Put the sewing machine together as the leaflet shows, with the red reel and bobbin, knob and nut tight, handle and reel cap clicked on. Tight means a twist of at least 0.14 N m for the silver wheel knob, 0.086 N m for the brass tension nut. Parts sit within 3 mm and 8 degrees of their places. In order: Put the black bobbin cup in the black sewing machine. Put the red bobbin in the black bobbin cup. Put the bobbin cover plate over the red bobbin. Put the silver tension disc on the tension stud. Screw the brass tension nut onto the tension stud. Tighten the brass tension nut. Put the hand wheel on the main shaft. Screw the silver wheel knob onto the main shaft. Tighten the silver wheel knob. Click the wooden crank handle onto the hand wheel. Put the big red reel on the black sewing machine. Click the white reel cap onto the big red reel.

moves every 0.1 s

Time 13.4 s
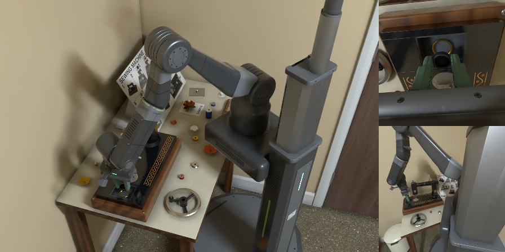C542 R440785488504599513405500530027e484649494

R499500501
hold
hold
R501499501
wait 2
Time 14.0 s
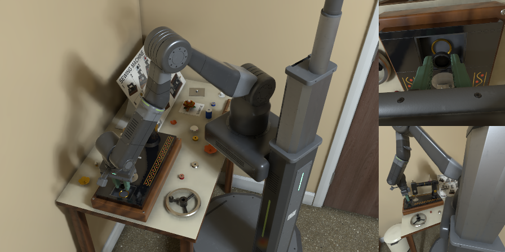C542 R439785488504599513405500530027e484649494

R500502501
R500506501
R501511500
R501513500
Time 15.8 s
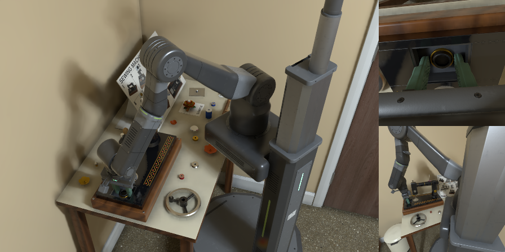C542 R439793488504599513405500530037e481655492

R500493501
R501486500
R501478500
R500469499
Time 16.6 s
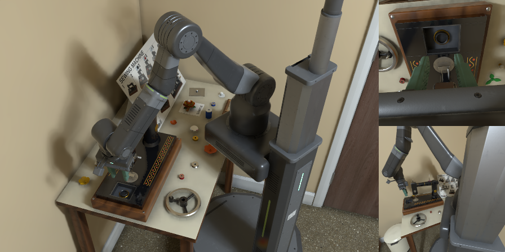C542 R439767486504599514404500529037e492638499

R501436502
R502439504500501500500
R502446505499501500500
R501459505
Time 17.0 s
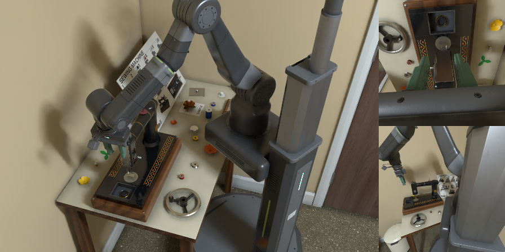C542 R439740487504599513404500530037e504626508

R501472504499500500500
R501484502
hold
hold
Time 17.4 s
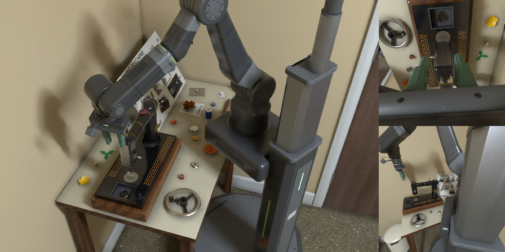C542 R439732488504599512405500530037e508623512

hold
hold
B498498500
B492491500
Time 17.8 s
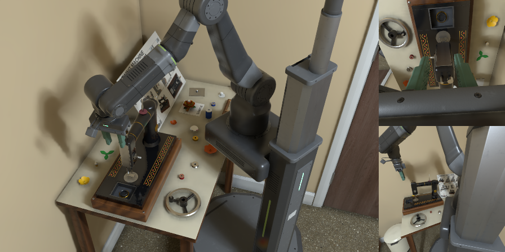C542 R440732488505599513404501530037e508623511

B483480500
B475470500
B469462499
B464457499
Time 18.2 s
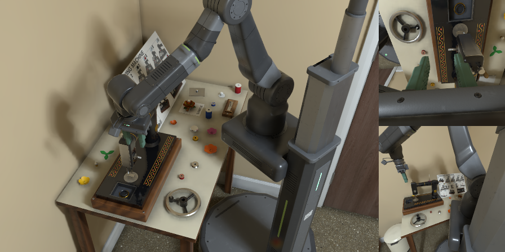C542 R459732488504599513405500530037e524622512

B461454500
B461454500
B463456500
B466459499
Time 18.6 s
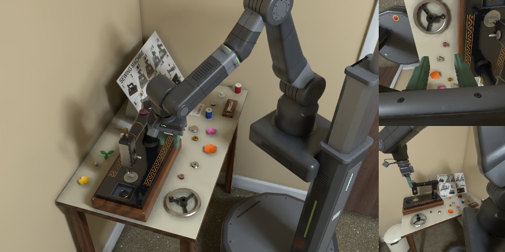C542 R485732488504599513405500530037e550623511

B471465499
B478474500
B487484500
B495494500
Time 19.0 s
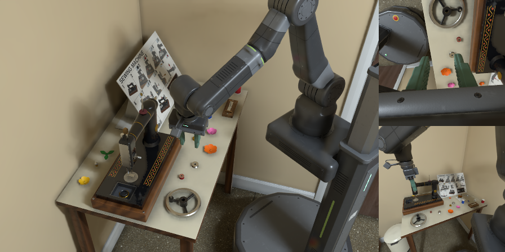C542 R498732488504599513405500530037e566623511

hold
hold
hold
hold
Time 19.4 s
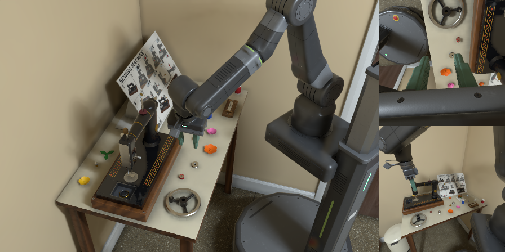C542 R498732488504599513405500530037e566623511

R500506505500499500500
R498515509501498500500
R497527516502497500500
R496537522502496500500
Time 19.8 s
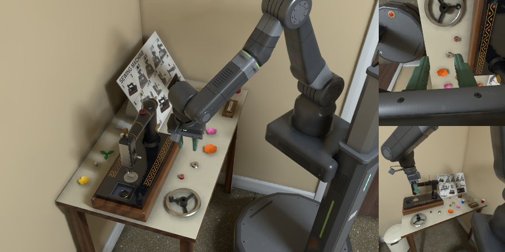C542 R496741492504599515404500526037e563625510

R495546528502495500500
R494552531502494501500
R493555533502493501500
R493556532502492500500
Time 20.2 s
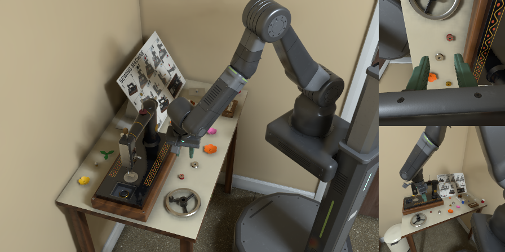C542 R493765506502598518401499517037e550633509

R494555531502492500500
R495552529501493500500
R496544523501494500500
R497535517501495500500
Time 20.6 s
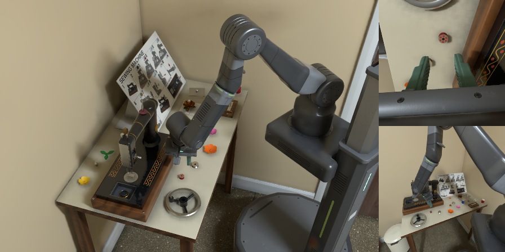C542 R491787517501598521400500507037e536647508

R499523510500497500500
R500512505500498501500
R500504502
R501501500500500500500
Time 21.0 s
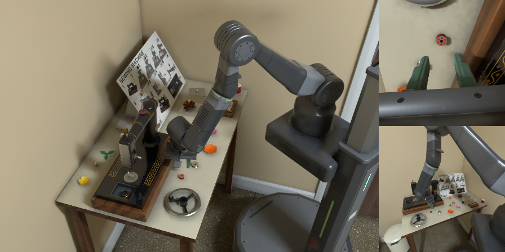C542 R491792519500598521400499504037e531652508

hold
R500499500
hold
R500502500
R501506500
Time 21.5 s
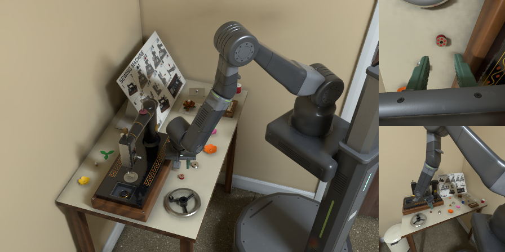C542 R490793519501598521400500504037e531652508

R501512500
R500516500
R500519500
R500520500
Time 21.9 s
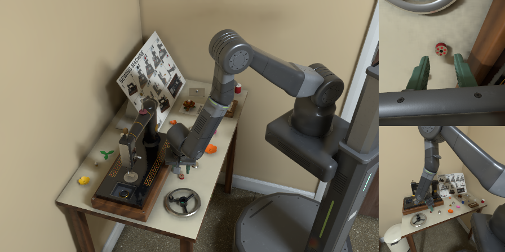C542 R490800519501598521400500504037e528658507

R501517500
R501513500
R500507500
R500503501
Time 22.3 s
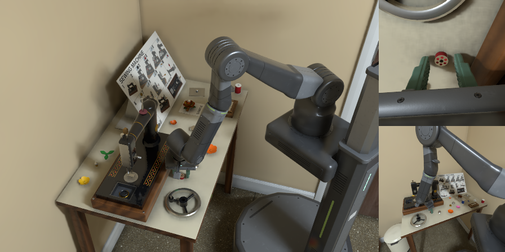C542 R490805519501598521400500504037e525663506

hold
R501500500
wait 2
R501499501500500501495
hold
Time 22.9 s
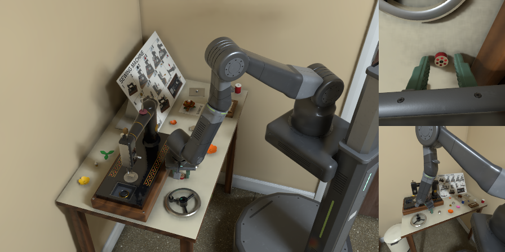C542 R490806519501598521400500504037e525663506

hold
R500499500500500500495
hold
R501500500500500500495
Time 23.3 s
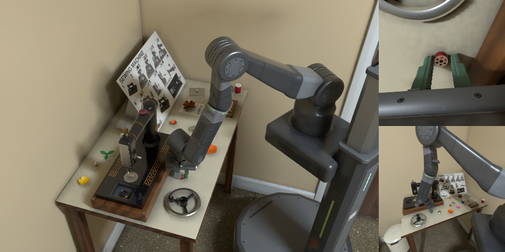C542 R490806519500598521400499504027e525663506

hold
R501499501500500500495
hold
hold
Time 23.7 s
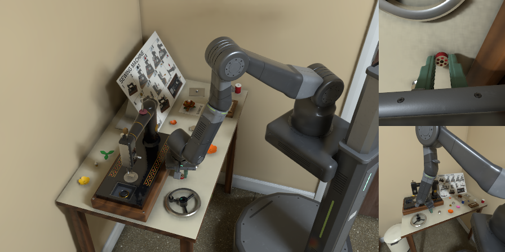C542 R490805519500598521400499504019e525663506

R500499500500500500495
R500495500
R501489500
R500479498500499500500
R498472495501498500500
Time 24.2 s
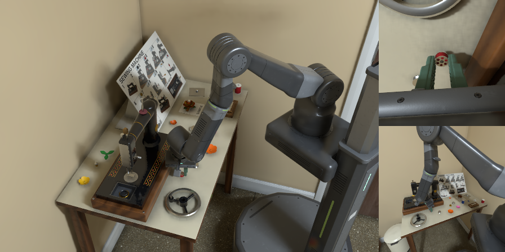C542 R490801518500598521400499504019e527659506

R492467488502496500500
R486465480504494500500
R477468470505493500500
R469475464506493500500
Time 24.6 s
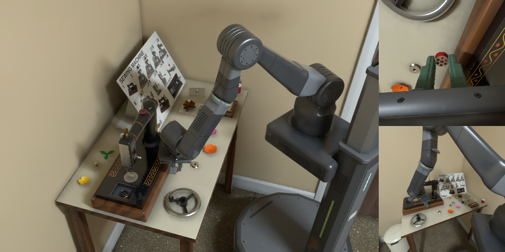C542 R483786509498597526400499495019e534652503

R461481462506497501500
R456486463504501502500
R452491468502507502500
R449495474499512501500
